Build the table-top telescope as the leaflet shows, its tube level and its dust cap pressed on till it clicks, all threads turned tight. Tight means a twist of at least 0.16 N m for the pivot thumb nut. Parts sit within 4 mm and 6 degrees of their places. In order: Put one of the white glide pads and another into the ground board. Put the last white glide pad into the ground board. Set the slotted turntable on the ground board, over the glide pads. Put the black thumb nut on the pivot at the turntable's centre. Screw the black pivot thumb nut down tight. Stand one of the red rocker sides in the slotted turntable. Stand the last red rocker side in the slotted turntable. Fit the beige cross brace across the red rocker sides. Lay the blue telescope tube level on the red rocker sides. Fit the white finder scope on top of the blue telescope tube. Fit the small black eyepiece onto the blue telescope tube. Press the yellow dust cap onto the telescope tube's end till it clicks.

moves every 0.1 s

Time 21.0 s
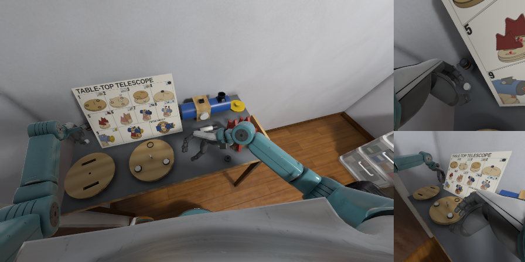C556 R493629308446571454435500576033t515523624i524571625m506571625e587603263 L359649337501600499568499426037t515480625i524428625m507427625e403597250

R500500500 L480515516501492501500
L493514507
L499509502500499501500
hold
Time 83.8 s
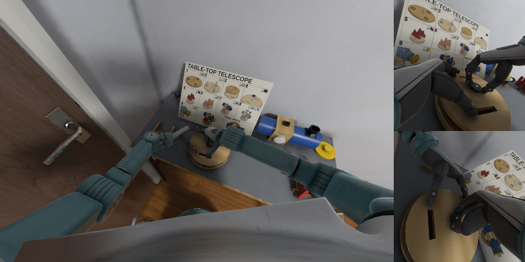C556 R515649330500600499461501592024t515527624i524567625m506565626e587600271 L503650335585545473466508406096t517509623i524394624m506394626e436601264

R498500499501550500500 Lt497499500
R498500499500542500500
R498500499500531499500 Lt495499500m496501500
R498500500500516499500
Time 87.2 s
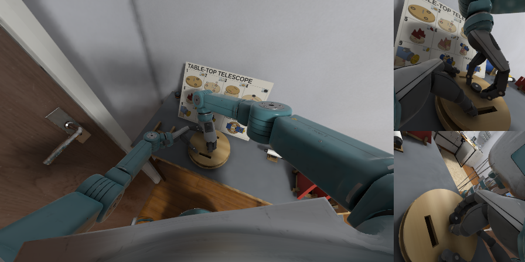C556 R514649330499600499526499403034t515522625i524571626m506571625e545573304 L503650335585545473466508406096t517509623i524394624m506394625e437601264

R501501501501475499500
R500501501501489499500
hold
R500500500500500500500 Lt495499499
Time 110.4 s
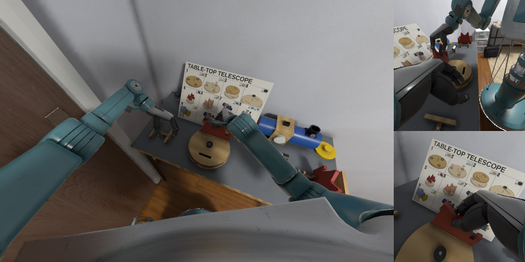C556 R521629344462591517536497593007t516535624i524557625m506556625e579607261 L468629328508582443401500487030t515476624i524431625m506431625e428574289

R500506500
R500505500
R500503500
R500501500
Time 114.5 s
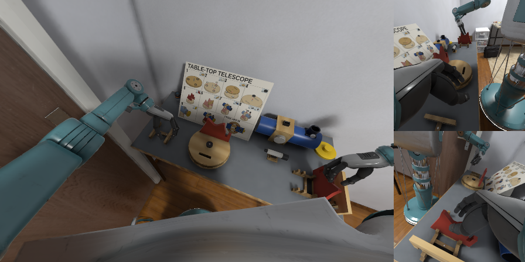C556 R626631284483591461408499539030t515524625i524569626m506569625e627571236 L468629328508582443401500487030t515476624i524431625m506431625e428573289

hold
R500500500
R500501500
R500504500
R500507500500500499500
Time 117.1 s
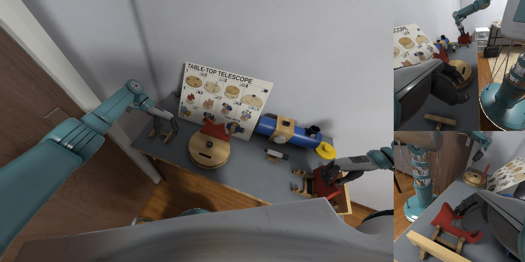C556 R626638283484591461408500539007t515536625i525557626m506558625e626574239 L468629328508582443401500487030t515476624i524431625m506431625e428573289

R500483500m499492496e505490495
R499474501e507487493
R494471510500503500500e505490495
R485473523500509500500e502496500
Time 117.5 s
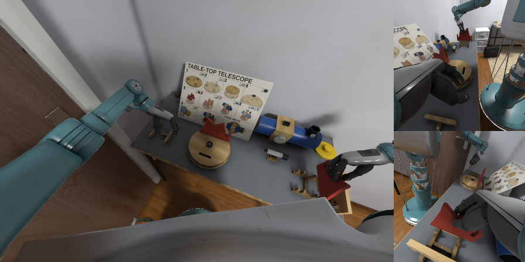C556 R624627286483591461409501542006t515536625i525557626m506558625e628570236 L468629328508582443401500487030t515476624i524431625m506431625e428574289

R475477535500513500500e500500505
R468482541500516501500e498504507
R463486542500518501500e497506508
R460489542501519500500e496508506
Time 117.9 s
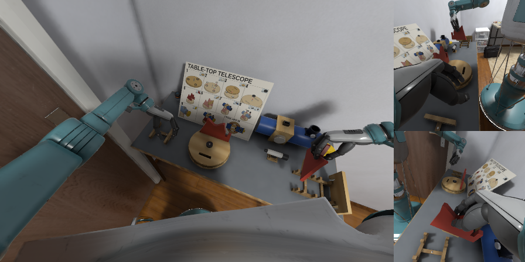C556 R610620304474591466422501562006t514536625i525557626m506558625e627571239 L468629328508582443401500487030t515476624i524431625m506431625e428574289

R456491539501520500500e496508504
R453492536501521501500
R451493533501522501500
R449495529500523500500t504520493i497489496
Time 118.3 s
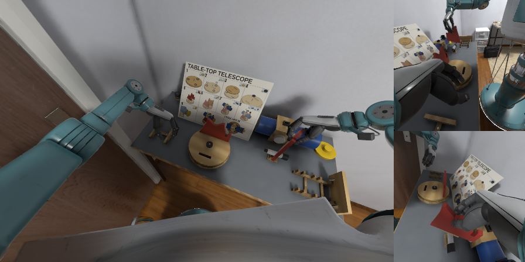C556 R589617319465591476445501583006t514536625i525557626m506558625e626574241 L468629328508582443401500487030t515476624i524431625m506431625e428573289

R446496525501523500500
R444497521501523500500
R442498515501523501500e489517508
R440499510501523501500e480529509
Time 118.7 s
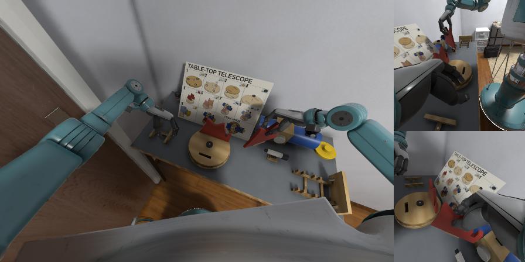C556 R565616327460591489475501597007t515536625i524557626m506558625e623578244 L468629328507582443401500487030t515476624i524431625m506431625e428573289

R439501504501522501500e468540510
R439501500501522500500e457546510
R440502495501522500500e447547509
R440503491501521500500
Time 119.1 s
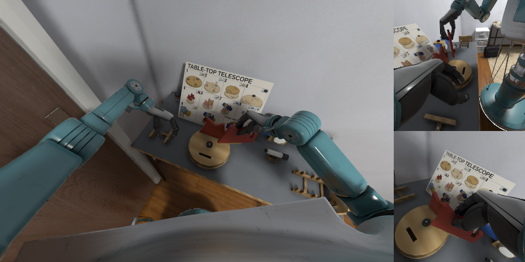C556 R538617327458591503507501600007t515536625i524557626m506558625e605597249 L468629328508582443401500487030t515476624i524431625m506431625e428573289

R442506486500520500500
R444508482500518500500
R450511480501516500500
R458514481501513500500e455513485
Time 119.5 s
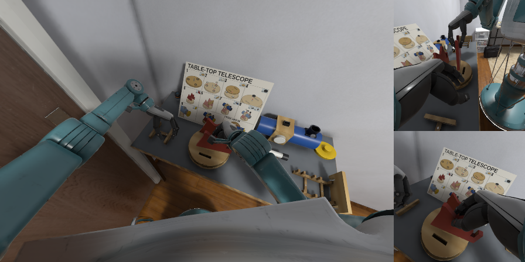C556 R515621319460591514533500594007t515536625i524557626m506558625e578610246 L468629328508582443401500487030t515476624i524431625m506431625e428573289

R472516486500509500500e475506490
R487515493500505500500e491502494
R496511498500502500500e499500496
R499505499
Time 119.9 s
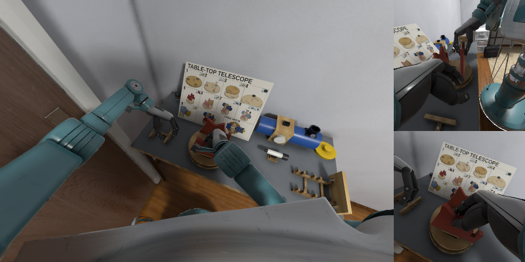C556 R509627317461591516539500592007t515536625i524557626m506558625e571612243 L468629328508582443401500487030t515476624i524431625m506431625e428574289

hold
hold
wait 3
R501499501
hold
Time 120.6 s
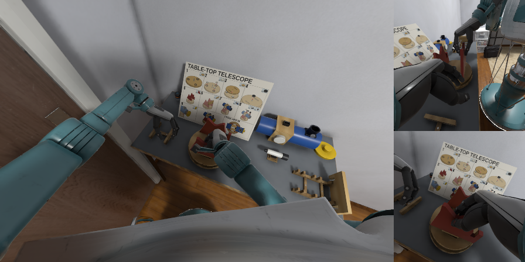C556 R510627316461591516539500592007t515536625i524557626m506558625e571612243 L468629328508582443401500487030t515476624i524431625m506431625e428573289

R500500501
hold
hold
R500501500500503501500
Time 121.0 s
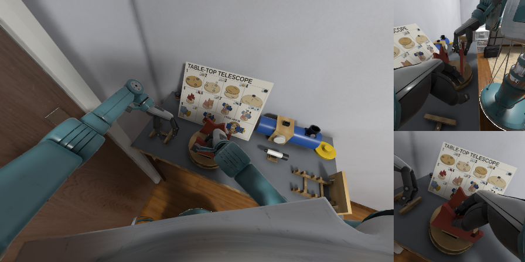C556 R510627317461591516539500592007t515536625i524557626m506558625e571612243 L468629328508582443401500487030t515476624i524431625m506431625e428573289

R500504500501505502500
R500506499501504501500
R500507499
R500507500500501500500
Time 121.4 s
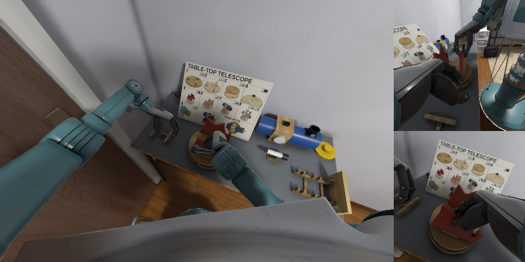C556 R510630317460590519544500590007t515536625i524557626m506558625e570612241 L468629328508582443401500487030t515476624i524431625m506431625e428573289

R500507500
R500506500
R500504500
hold
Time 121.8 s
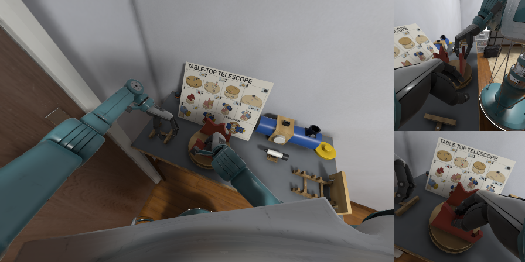C556 R509632317460590519544500590008t515535625i524557626m506558625e571612240 L468629328508582443401500487030t515476624i524431625m506431625e428573289

hold
R500501500t502511497i499494498m500496498
Rt499500500i500499500m500499500
Rt500499500i500501500m500501500
Rt500499500i500502500m500502500
Rt500499500i500502500m500503500
R500499500t500498500i500503500m500503500
R500493500t500492499i499508499m500508500
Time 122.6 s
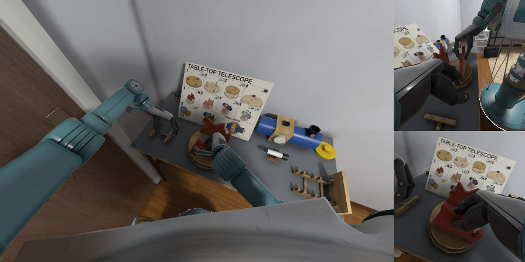C556 R510632317461590519544500590013t515533625i524560626m506561625e571612240 L468629328508582443401500487030t515476624i524431625m506431625e428573289

R500485500t500491499i499510499m500509500e502500511
R501476501m500506500e501500516
R505470503500499500500e499499516
R518470510500495498500e511496519
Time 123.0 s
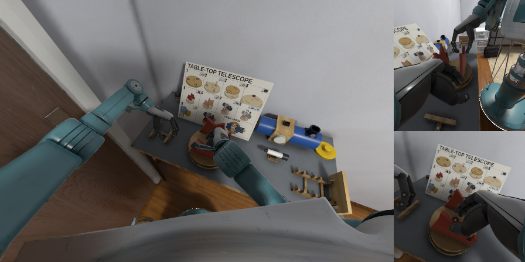C556 R510622317460590519544500590030t515524624i523570625m507569625e571612245 L468629328508582443401500487030t515476624i524431625m506431625e428574289

R534474518501490496500e529492522
R547481522502487494500e547485519
R555486522502485494500i500499500e559478512
R559488520503483493500
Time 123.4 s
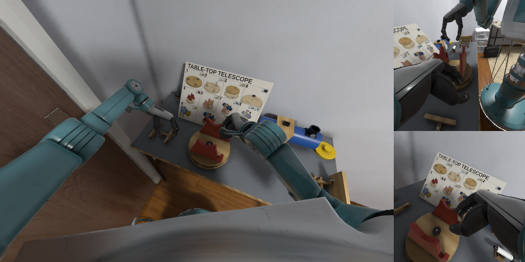C556 R529614326464592514527495596031t515524624i523570625m507569625e589606253 L468629328508582443401500487030t515476624i524431625m506431625e428573289

R561491516503482493500
R562495512502482493500
R562497507502481492500
R563499502503481492500
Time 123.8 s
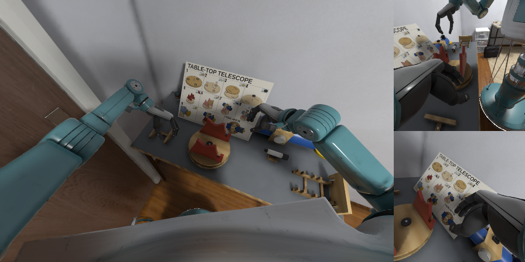C556 R556611331472596509498490599030t515524624i523569625m507570625e616587248 L468629328508582443401500487030t515476624i524431625m506431625e428574289

R563500497503480492500e542442473
R561502491503480492500e529450471
R560503487504480492500e515467471
R559506482504480491500e505485470
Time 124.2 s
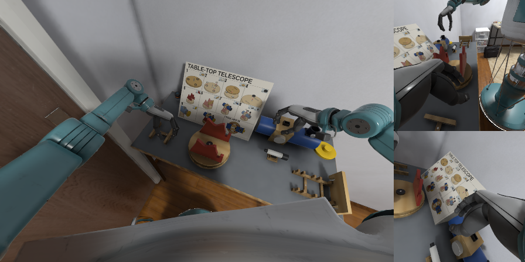C556 R584612328481598507468487594030t515524624i523569625m507570625e630566236 L468629328508582443401500487030t515476624i524431625m506431625e428573289

R558508476503480491500e498498471
R555510470503479491500
R552512466503479491500
R549515461502480491500
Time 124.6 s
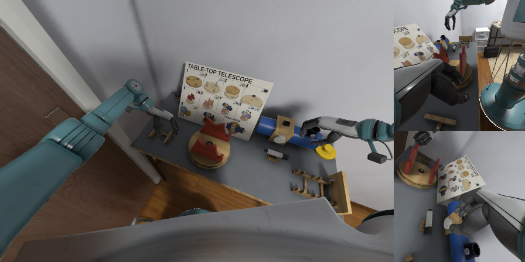C556 R608616316492599509440488579030t515524624i523569625m507570625e628567224 L468629328508582443401500487030t515476624i524431625m506431625e428573289

R546516458502480491500
R542518455502481492500
R539520453501482492500
R536522450501482492500e494500483
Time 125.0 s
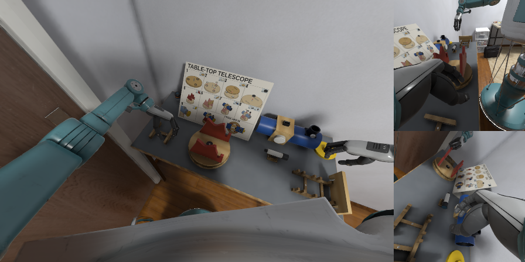C556 R628623298501599512420494559030t515524624i523569625m507570625e624569215 L468629328508582443401500487030t515476624i524431625m506431625e428574289

R533524450501483493500e494499484
R527526455501486494500e493502487
R519527464501489495500e494504492
R510523478500493497500
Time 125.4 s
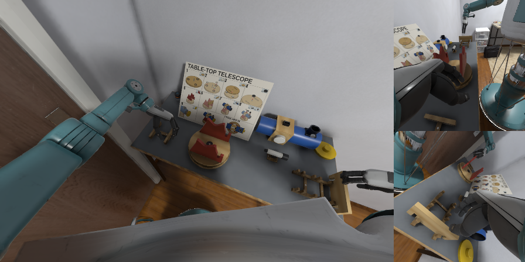C556 R640633279507598516409500541030t515524624i523569625m507570625e621570210 L468629328508582443401500487030t515476624i524431625m506431625e428573289

R503517490499496499500
R500510497
hold
hold
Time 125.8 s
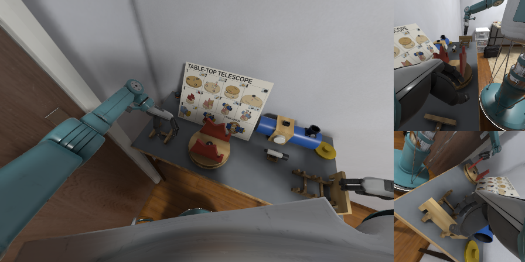C556 R641638277507599516408501538030t515524624i523569625m507570625e621571210 L468629328508582443401500487030t515476624i524431625m506431625e429573289

hold
hold
R500503500
R500507500
R501513500
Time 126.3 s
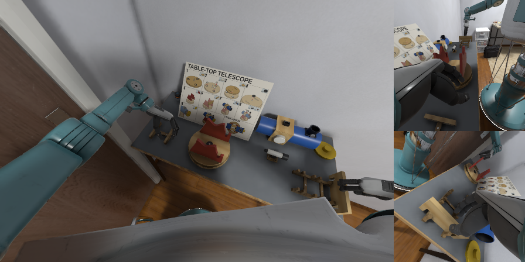C556 R641639277507599515408501538030t515524624i523569625m507570625e621572211 L468629328508582443401500487030t515476624i524431625m506431625e429573289

R500516500
R500514500
R500509500
R500505500
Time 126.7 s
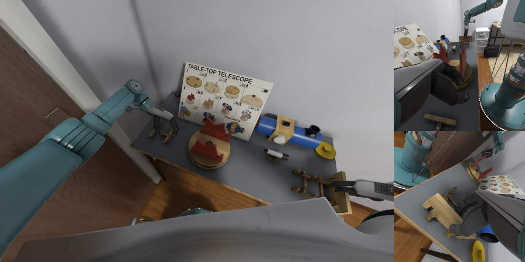C556 R641645277507599515408501538030t515524624i523569625m507570625e620574212 L468629328508582443401500487030t515476624i524431625m506431625e429573289

hold
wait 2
Rt501505500i500496500m500495500
hold
Rt500505500i500496500m500495500
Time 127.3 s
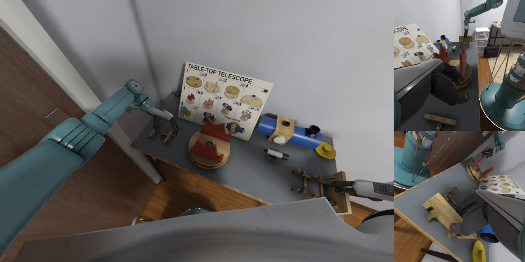C556 R641646277507599515408501538024t515527624i523566625m506566625e620575213 L468629328508582443401500487030t515476624i524431625m506431625e429573289

Rt500504500i500496500m500495500
Rt500504500i500496500m500495500
Rt500504500i500495500m500495500
Rt500504500i500495500m500495500
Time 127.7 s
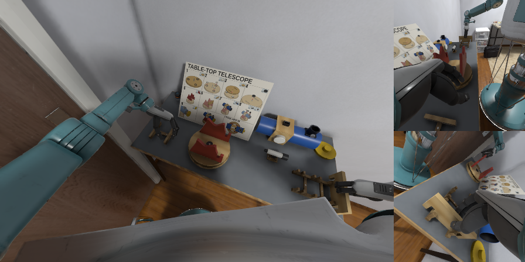C556 R641645277507599515408501538015t515531624i523562625m506561625e620575213 L468629328508582443401500487030t515476624i524431625m506431625e429573289

Rt500504500i500495500m500495500
Rt500502500i500495500m500499500
Rt500501500i500499500m500499500
Rt501509497i500497498m499495497
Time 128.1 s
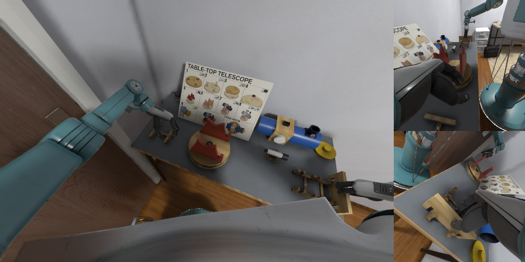C556 R641645277507599515408501538010t515533625i524557626m507558626e620575213 L468629328508582443401500487030t515476624i524431625m506431625e429573289

Rt501517494i499493497m499492496
Rt502522492i498490496m499489495
Rt502520492
R500496500
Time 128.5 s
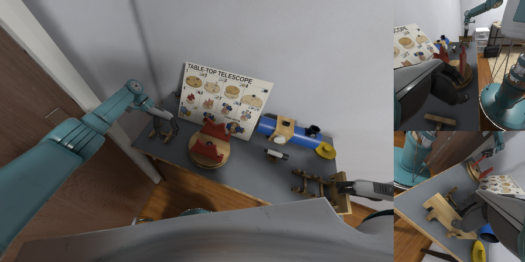C556 R641646277507599515408501538007t515535624i524557625m506557625e620575213 L468629328508582443401500487030t515476624i524431625m506431625e429573289

R500489500
R497481501
R492472503
R479469509
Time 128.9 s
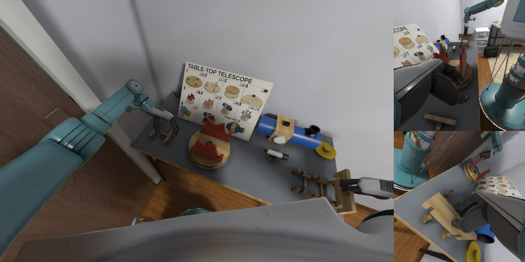C556 R640638277507599515408501538006t515535624i524557625m506557626e620572210 L468629328508582443401500487030t515476624i524431625m506431625e428573289

R462472516e498492487
R449476521e494503491
R444480523501501501500e492511497
R443483525e495510503
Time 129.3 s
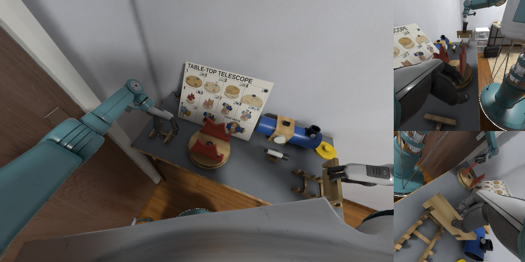C556 R620627286508598516408501539006t515535624i524557625m506557626e618572206 L468629328508582443401500487030t515476624i524431625m506431625e428574289

R443485525
R442486525
R442488524
R442488525
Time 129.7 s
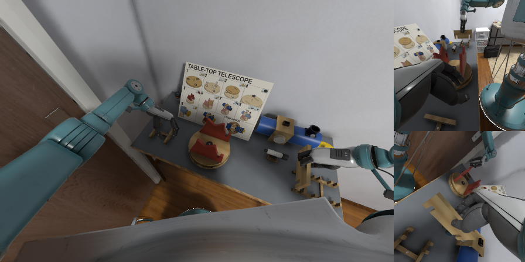C556 R595621296508598516408501539006t515535624i524557625m506557626e620574212 L468629328508582443401500487030t515476624i524431625m506431625e429573289

R442488525
R442489525
R441490525
R443492525e504505558
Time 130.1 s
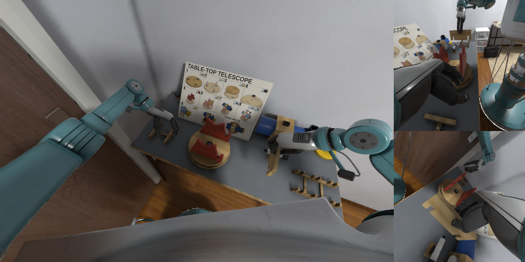C556 R573617306508598516408501539006t515535624i524557625m506557626e625574232 L468629328508582443401500487030t515476624i524431625m506431625e429573289

R447493524500501501500e492515556
R448494523e478527553
R446496524e464535552
R444499525e455536549
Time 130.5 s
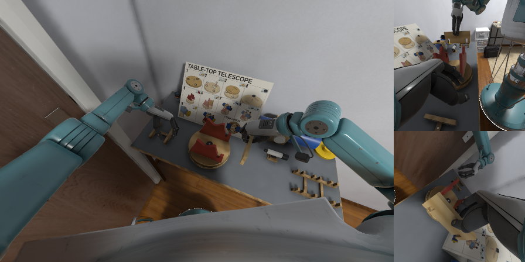C556 R546614317507599515408501540006t515535624i524557625m506557626e616585255 L468629328507582443401500487030t515476624i524431625m506431625e428573289

R449503522
R460508517
R477513509
R491513503t501519493i498490496
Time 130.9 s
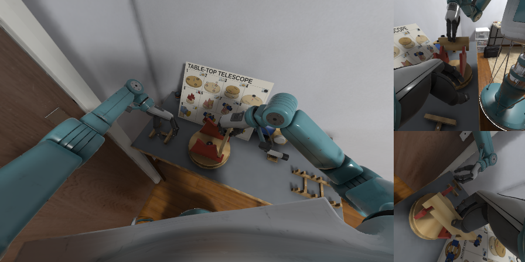C556 R529617324507599515408501540006t515535624i524557625m506557626e601594268 L468629328508582443401500487030t515476624i524431625m506431625e429573289

hold
R500502500
hold
hold
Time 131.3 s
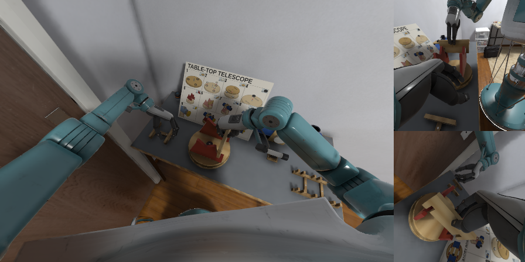C556 R528619324507599516408500540006t515535624i523557625m506557626e600595267 L468629328508582443401500487030t515476624i524431625m506431625e428573289

R501504500502498502500
R501508500503497503500
R501512500502498502500
R500514500
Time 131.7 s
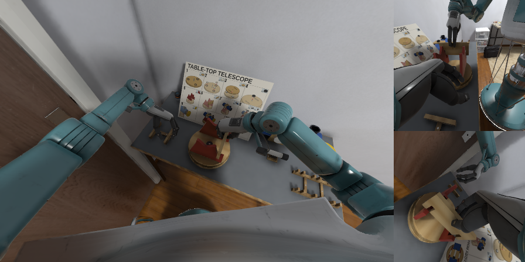C556 R528622324504598519407496537006t515535624i523557625m506557626e602595264 L468629328508582443401500487030t515476624i524431625m506431625e428573289

R500514500
R500514499
R500514500
R500514500
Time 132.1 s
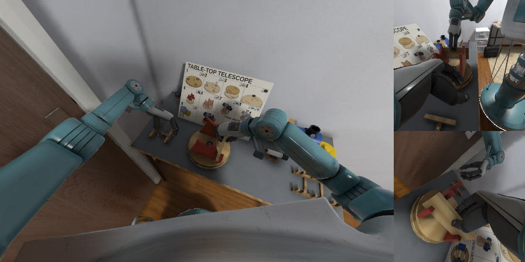C556 R528629324504598519407496537006t515535624i523557625m506557626e601596262 L468629328508582443401500487030t515476624i524431625m506431625e428573289

R500514500
R500514500
R500512500
R500510500
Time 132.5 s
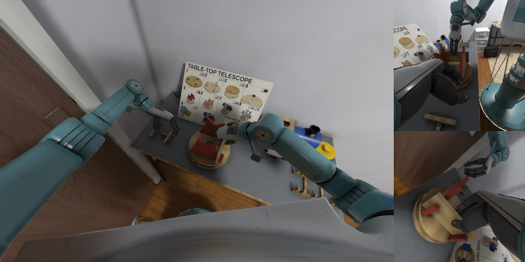C556 R528635324504598519407496537006t515535624i523557625m506557626e601597260 L468629328508582443401500487030t515476624i524431625m506431625e428573289

R500506500
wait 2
Rt500510497i499495498m500494497
Rt501500500i500499500m500499500
Rt500499500i500501500m500501500
Rt500499500i500502500m500502500
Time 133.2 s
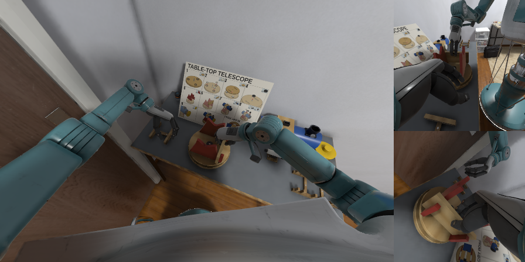C556 R528636324504598519407496537009t515533624i524558625m506558626e601597259 L468629328508582443401500487030t515476624i524431625m506431625e428573289

Rt500499500i500502500m500502500
R500499500t500498500i500503500m500503500
R500493500t500491500i500508500m500510500
R501485500500501500500t500488500i500512500m500513499
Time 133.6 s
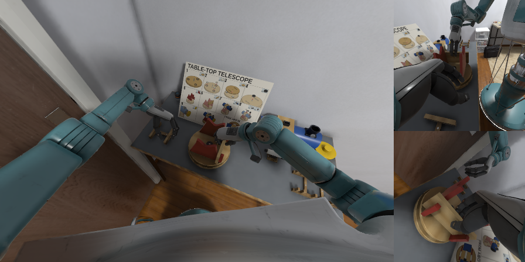C556 R528635324504598519407496537017t515530624i524562625m506563626e601597260 L468629328508582443401500487030t515476624i524431625m506431625e428573289

R506477498500505501500t500491500
R514472497499510501500t500496500e509496494
R533478499498518502500m500501500e516493483
R549488504498524503500e523489474
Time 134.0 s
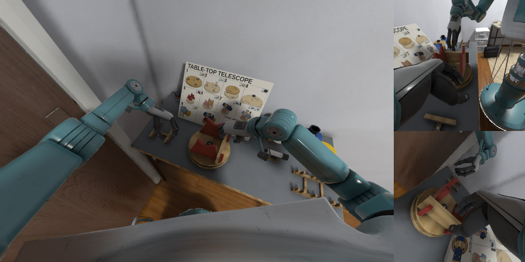C556 R536625324504599517414495551036t515521624i524572625m506572625e605595257 L468629328508582443401500487030t515476624i524431625m506431625e429573289

R555497510498528503500e519491473
R552501517498529503500
R549503521498530503500
R547503523498530503500
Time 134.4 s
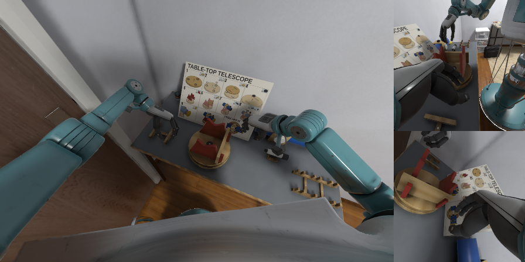C556 R556624329505599512439494579036t515521624i524572625m506572625e611592248 L468629328508582443401500487030t515476624i524431625m506431625e428573289

R546501523498529502500
R545500524498529502500
R546499525498530503500
R547498524498530503500
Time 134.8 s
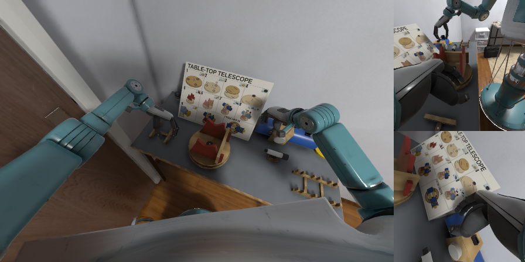C556 R579625340504600506485495599036t515521624i524572625m506572625e608594249 L468629328508582443401500487030t515476624i524431625m506431625e428574289

R549496524498529503500
R551496524498528502500
R549500521498525502500
R542505516498521502500
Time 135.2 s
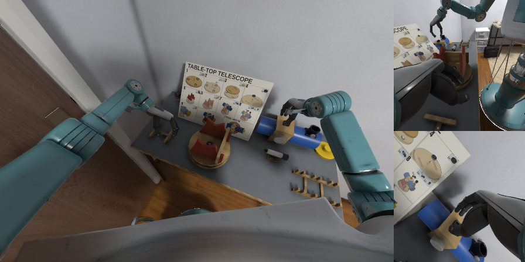C556 R600624350501600501526499597036t515521624i524572625m506572625e606594256 L468629328508582443401500487030t515476624i524431625m506431625e428574289

R526510509499513501500
R510512504500505500500
R502509501
hold
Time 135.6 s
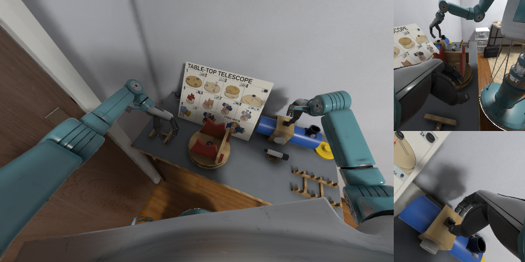C556 R607627352499600500538500593036t515521624i524572625m506572625e605595259 L468629328508582443401500487030t515476624i524431625m506431625e428574289

R500501500500500499500
hold
hold
R499503500
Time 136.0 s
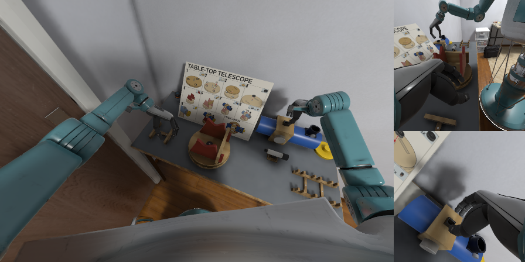C556 R607628352500600500538500593036t515521624i524572625m506572625e604595259 L468629328508582443401500487030t515476624i524431625m506431625e428573289

R499508500
R500514499
R500517500
R500514500
